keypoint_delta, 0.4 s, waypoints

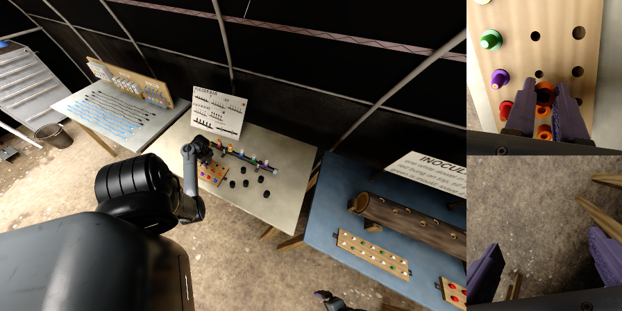R 342 794 -141, 0 100 0, -29 0 96, 94. L -165 826 515, 0 100 0, 68 0 73, 21. Base. Head 73 55. Camera 1719, 0 82 58, 100 0 0

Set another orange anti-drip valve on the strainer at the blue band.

R500500500 L576447530485500484515499516 B500500500
